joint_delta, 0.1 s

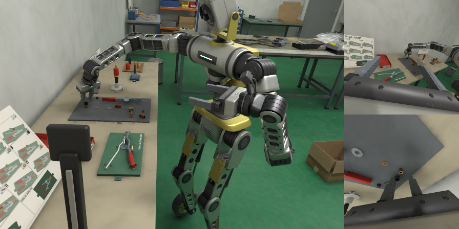R joints 82 60 -100 80 -115 76 -79, 498 -471 63, 10 -37 -92, 96 26 0, 34. L joints 3 33 40 129 -63 84 -31, 332 241 346, 41 -91 -7, -91 -41 2, 110. Torso joints 465. Base. Camera 802 756 648, -51 -72 -48, -83 55 6

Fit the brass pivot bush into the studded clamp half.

R483494497481497478497497 B500500500
